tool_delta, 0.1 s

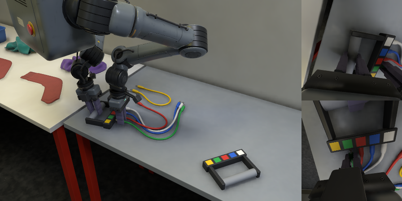R -151 768 1013, 0 100 0, 33 0 94, 13. L -269 770 1086, 19 98 -7, 93 -20 -32, 27. Base. Camera 1589, -2 55 83, 100 4 0

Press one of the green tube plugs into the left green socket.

R508500500500500500488 L500500500499500500473 B500500500
